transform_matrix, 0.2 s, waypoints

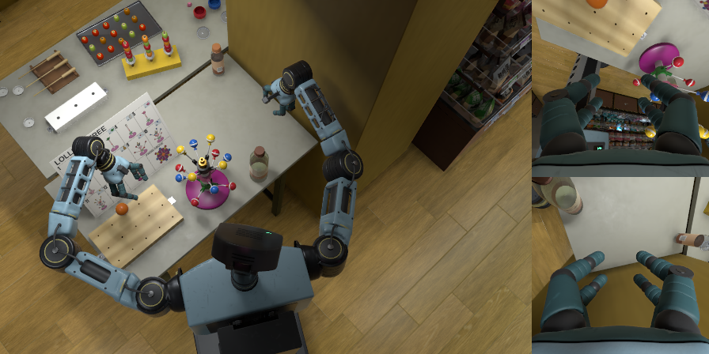R 641 -236 272, 17 22 -96, 90 36 24, 40, tips 18 -28 131, 19 28 131, -19 27 131, -19 -28 131. L 461 258 250, -29 -39 -87, 82 -57 -2, 53, tips 18 35 131, 19 -34 131, -19 -34 131, -19 34 131. Base. Camera -233 55 1897, 36 -11 -93, -24 -97 3
right matrix: -0.397 0.902 0.172 0.641 0.908 0.358 0.220 -0.236 0.137 0.243 -0.960 0.272; gripper: 0.040; thumb: 0.018 -0.028 0.131; index: 0.019 0.028 0.131; middle: -0.019 0.027 0.131; ring: -0.019 -0.028 0.131
left matrix: 0.487 0.823 -0.292 0.461 0.726 -0.568 -0.388 0.258 -0.485 -0.023 -0.874 0.250; gripper: 0.053; thumb: 0.018 0.035 0.131; index: 0.019 -0.034 0.131; middle: -0.019 -0.034 0.131; ring: -0.019 0.034 0.131
base: 0.000 0.000 0.000

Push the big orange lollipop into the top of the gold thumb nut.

right matrix: -0.397 0.902 0.172 0.641 0.908 0.358 0.220 -0.236 0.137 0.243 -0.960 0.271; thumb: 0.018 -0.029 0.131; ring: -0.019 -0.027 0.131
left matrix: 0.437 0.847 -0.304 0.461 0.697 -0.532 -0.480 0.320 -0.568 -0.002 -0.823 0.188; thumb: 0.019 0.034 0.131; middle: -0.019 -0.035 0.131
